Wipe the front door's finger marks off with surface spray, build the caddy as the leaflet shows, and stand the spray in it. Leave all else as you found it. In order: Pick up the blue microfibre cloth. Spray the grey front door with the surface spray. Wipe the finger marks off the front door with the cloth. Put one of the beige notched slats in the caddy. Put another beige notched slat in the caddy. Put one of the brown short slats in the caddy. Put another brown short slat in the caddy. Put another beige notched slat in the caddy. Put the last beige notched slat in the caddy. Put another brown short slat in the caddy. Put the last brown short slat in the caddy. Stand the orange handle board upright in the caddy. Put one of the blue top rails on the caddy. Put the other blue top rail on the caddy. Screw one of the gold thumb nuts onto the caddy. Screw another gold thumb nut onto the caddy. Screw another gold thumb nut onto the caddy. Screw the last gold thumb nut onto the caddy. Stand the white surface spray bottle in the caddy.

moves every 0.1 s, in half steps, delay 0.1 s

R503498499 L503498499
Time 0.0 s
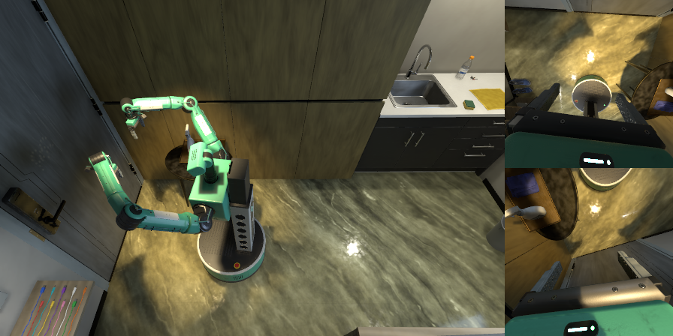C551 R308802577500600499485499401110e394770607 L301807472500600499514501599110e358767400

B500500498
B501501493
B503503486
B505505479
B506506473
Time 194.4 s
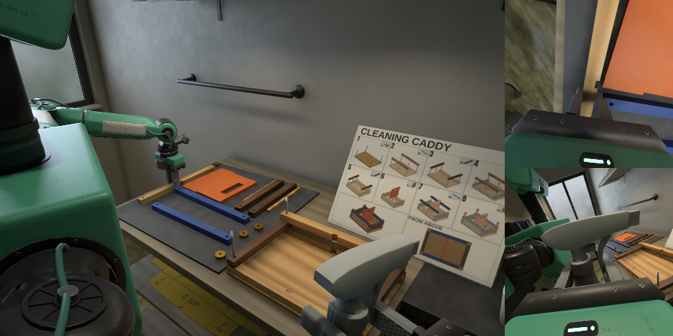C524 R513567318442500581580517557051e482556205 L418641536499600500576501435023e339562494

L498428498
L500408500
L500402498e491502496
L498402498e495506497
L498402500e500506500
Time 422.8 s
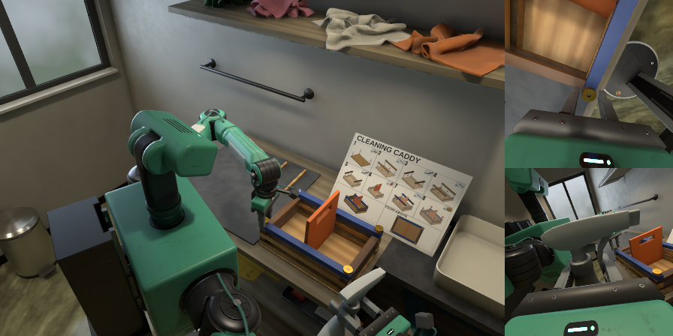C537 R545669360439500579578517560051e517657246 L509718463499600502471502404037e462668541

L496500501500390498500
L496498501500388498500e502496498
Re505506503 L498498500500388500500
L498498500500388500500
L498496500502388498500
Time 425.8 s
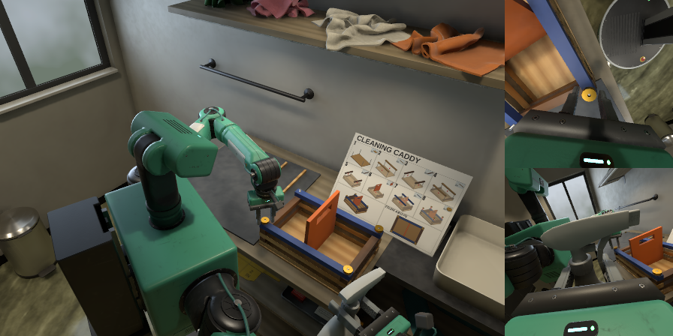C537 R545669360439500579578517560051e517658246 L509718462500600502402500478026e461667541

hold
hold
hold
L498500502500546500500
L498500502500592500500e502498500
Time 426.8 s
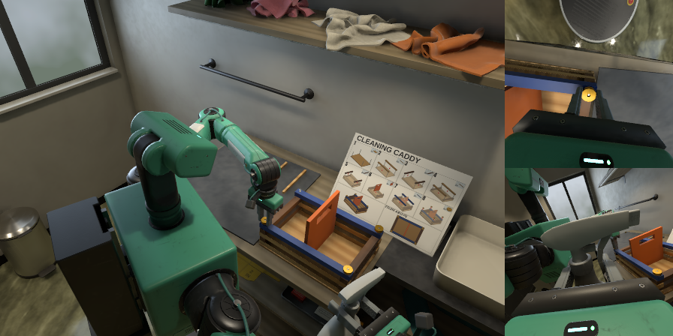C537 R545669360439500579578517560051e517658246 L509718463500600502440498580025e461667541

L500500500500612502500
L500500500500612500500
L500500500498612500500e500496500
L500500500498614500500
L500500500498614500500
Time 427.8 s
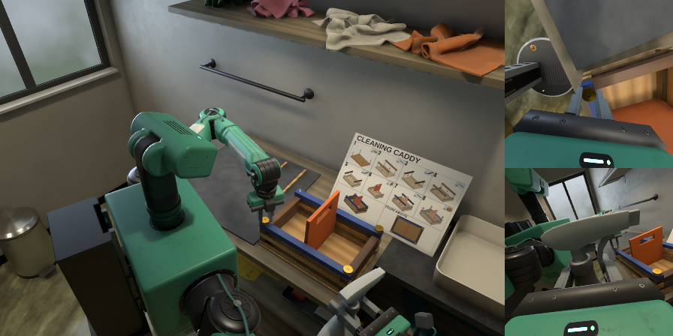C537 R545669360439500579578517560051e517658246 L509718463499600502599500516025e462667541

L500498498498612502500
L500498498498614502500
L498498498498614502500e500502500
L498498500498612502500
L498498500498614502500
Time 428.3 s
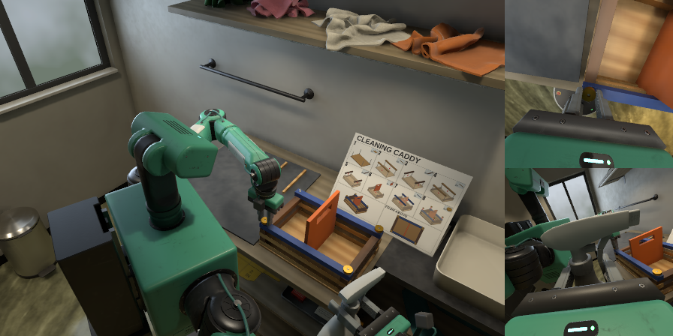C537 R545669360439500579578517560051e517658246 L509718463500600502565502424025e461669541

L498498500500612502500e502498500
L498498500500610502500
L498498500500612502500
L498498500500612502500
L498498500500614502500e500498502
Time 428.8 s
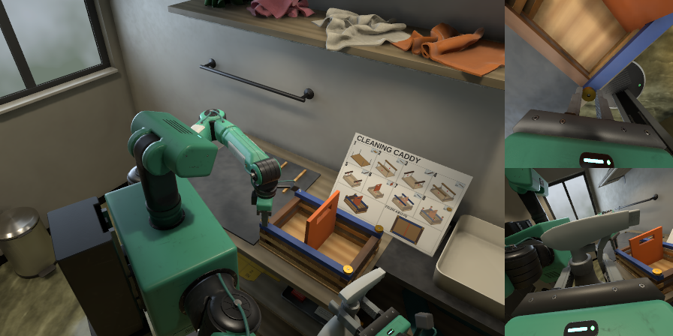C537 R545669360439500579578517560051e517658246 L509718463500600502468502405025e462669541

Re502506500 L498498500500604500512
L498498500500566500500
hold
L498498500500504500500
L496500501500492500500
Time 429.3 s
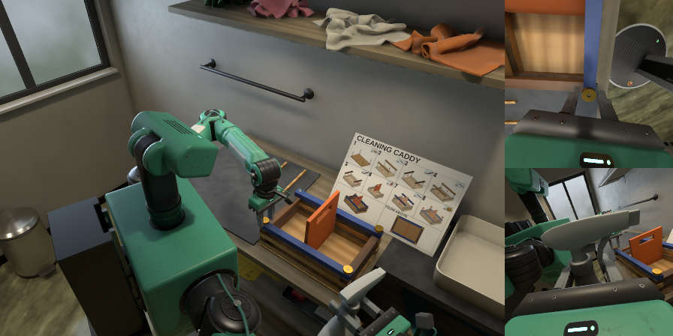C537 R545669360439500579578517560051e517658246 L509718462500600502426501433037e462669541

L496500501500454500500
L496500501500414500500e500494500
L498498502500394498500
L498498502500388498500
L496498501500386500500
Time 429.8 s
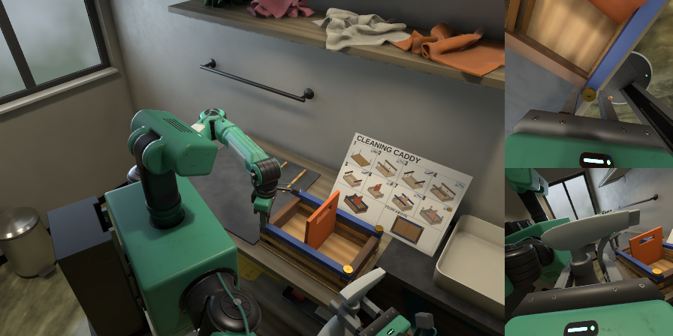C537 R545669360439500579578517560051e517657246 L509718463500600502490502401037e461669541

L496498501500388500500
L498498500502388498500e500494502
L498500500502390498500
L498498500500388498500
L496498501500388498500
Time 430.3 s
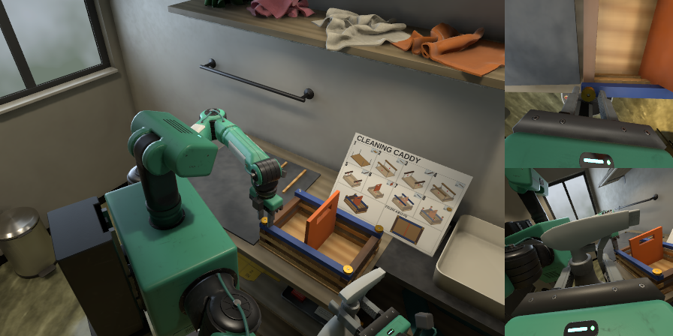C537 R545669360439500579578517560051e517658246 L509718463499600502580502440037e462669541

L496498501500388498500e502496498
L498500500500388500500
L498498500500388500500
L496498501500390498500
L496500501502390498500e500494500
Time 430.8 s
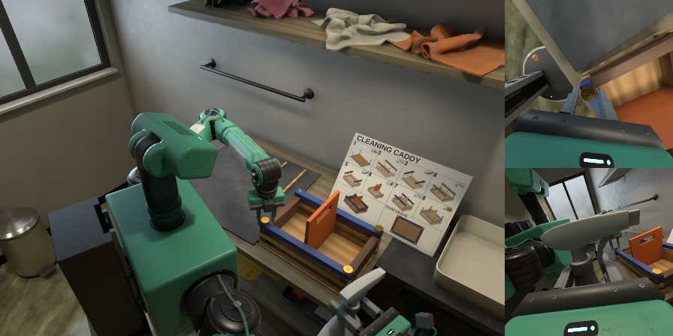C537 R545669360439500579578517560051e517659246 L509718463499600502593500537037e462668541

L498500500502386498500
L498498500500386498500
L496500501500390498500
L496498503500390500500e500494500
L498498500500388500500
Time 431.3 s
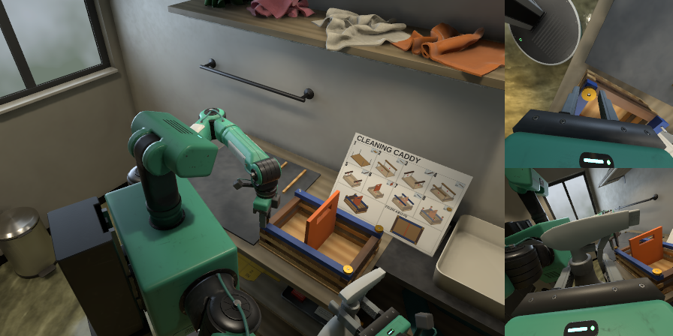C537 R545669360439500579578517560051e517658246 L509718463499600501515499599037e461667541

L498498500502388498500
L498498500502388498500
L496500501500388500500
L496500501500388500500
L498498500500388498500e500494500
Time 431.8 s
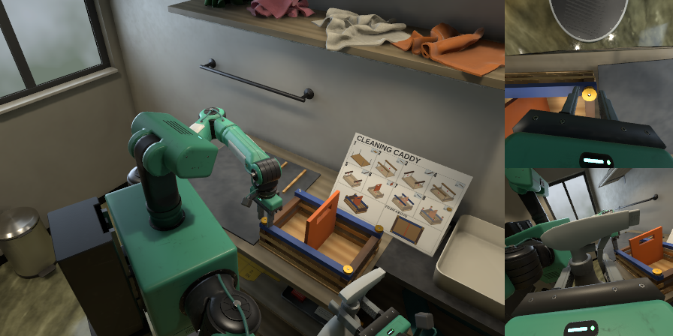C537 R545669360439500579578517560051e517659246 L509718463499600501423498564037e461668541

L498498500502388498500
L498498500502388500500
L496500501500394500500
L498498500500434498500
L496498501500474498500
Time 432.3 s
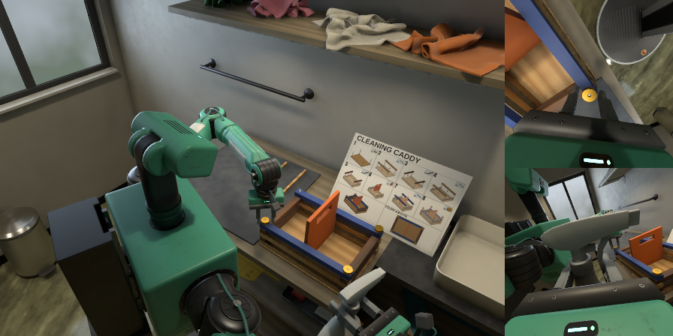C537 R545669360439500579578517560051e517658246 L509718463499600502402500480037e461667541

L498498500500496500500
L498500502500500500463
hold
hold
hold
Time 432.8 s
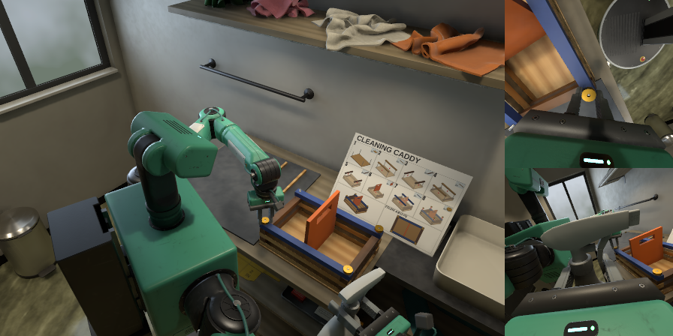C537 R545669359439500579578517560051e517658246 L509718462499600502402500478026e461667541

hold
hold
L498498502500546500500e502496500
L498498502500592500500
L498498500500612500500
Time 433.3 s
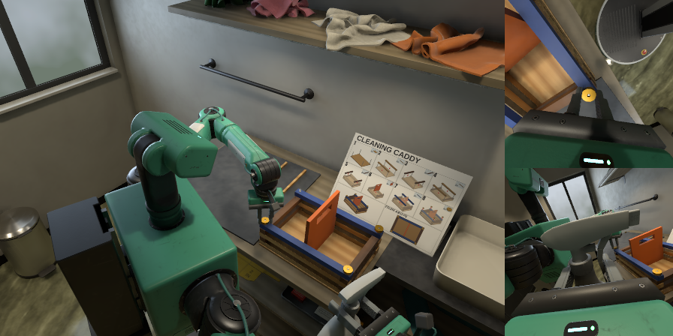C537 R545669360439500579578517560051e517658246 L509718462500600502400499510025e461667541

L498498502500614502500e502500502
L500498500500614502500
L500498500500614502500
L500498500498612502500e502498500
L500498500498614502500
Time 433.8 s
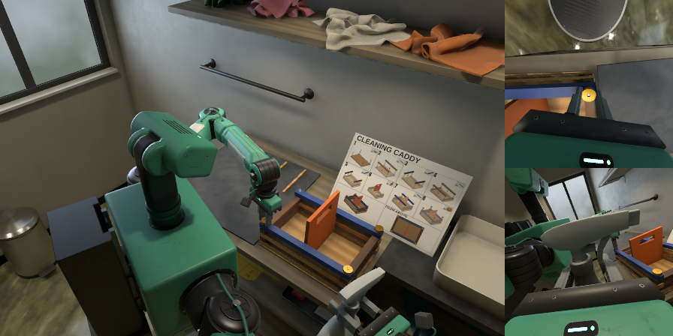C537 R545669360439500579578517560051e517658246 L509718463499600502457498590025e461667541

L500498500500614500500
L500498500500612500500
L500498500498614500500
L500498500498612500500e500496500
L500498500498614500500
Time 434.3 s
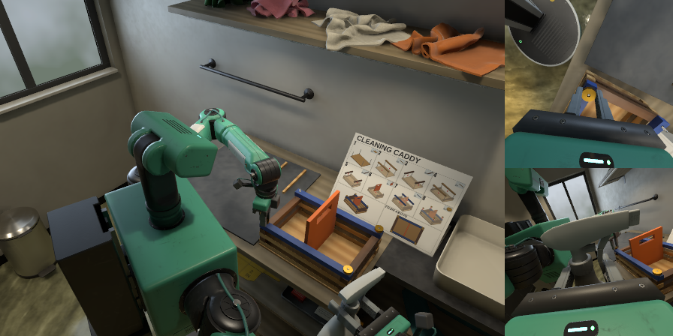C537 R545669360439500579578517560051e517658246 L509718463499600502555499583025e462667541

L500498500498614500500
L500498498498614500500
L500498498498614502500
L500498498498614502500e504498497
L500498498498612502500
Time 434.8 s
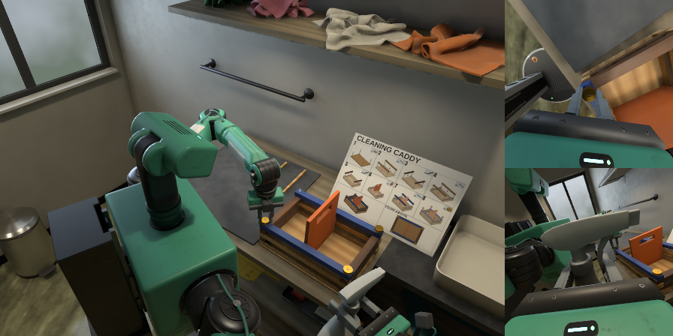C537 R545669360439500579578517560051e517659246 L509718463500600502600501495025e462668541

L498498498498612502500
L498498498498612502500
L498498498498612502500e500500500
L498498498500614502500
L498498498500614502500
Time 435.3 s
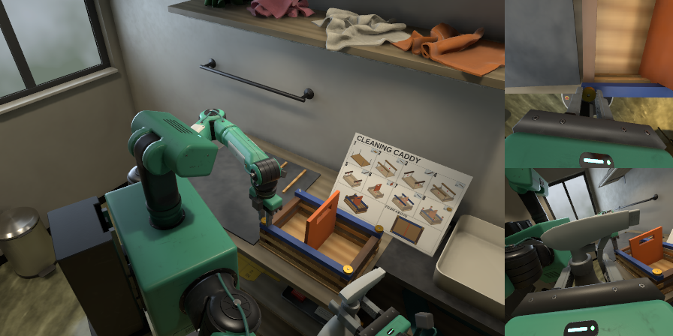C537 R545669360439500579578517560051e517657246 L509719463500600502548502412025e461668541

L498498500500614502500
L498498500500614502500e504498497
L498498500500612502500
L498498500500612502500
L498498500500604502512
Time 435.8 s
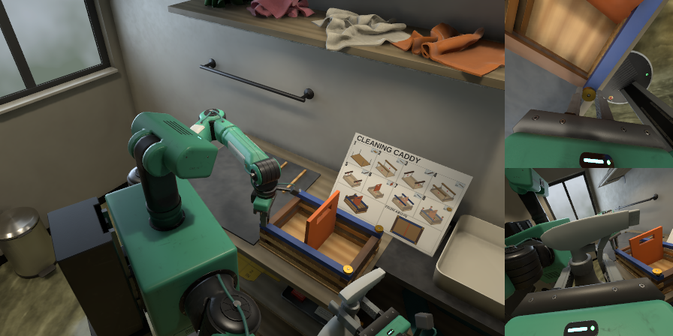C537 R545669360439500579578517560051e517659246 L509719463500600502449501414025e461669541

L498498500500566500500
L498498500500526500500e498494502
hold
L496500501500492500500
L496500501500454500500
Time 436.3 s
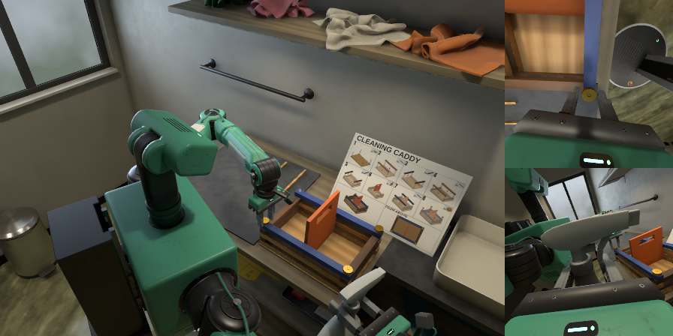C537 R545669360439500579578517560051e517657246 L509719463500600502427501431037e461669541

L498498500500412500500
L498498500500392500500
L496498501500390498500e502494498
Re502508500 L496498501502388498500
L496498501502388498500
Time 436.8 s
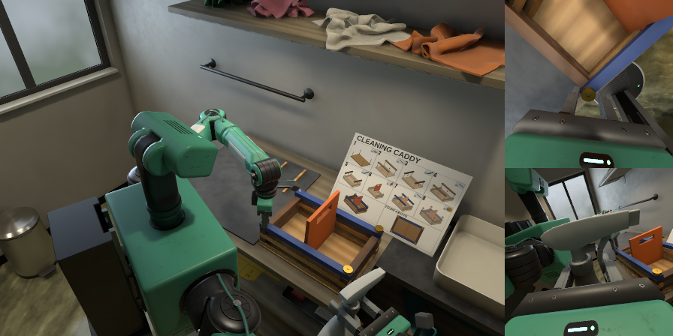C537 R545669360439500579578517560051e517659246 L509719463499600502510502401037e462668541

L498496500500388498500
L496502503500388500500
L498498502500388500500
L498498500500388498500
L498498500500388498500
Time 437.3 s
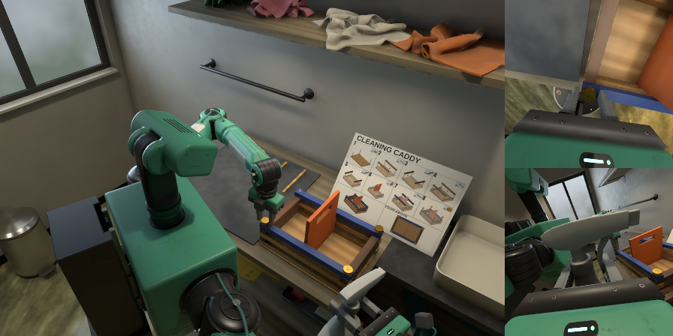C537 R545669360439500579578517560051e517658246 L509718463499600502591502459037e462668541

L496498501500390498500
L496498501502390498500e502492500
Re502500502 L498500500502388498500
L498498500500388498500
L496498501500388500500
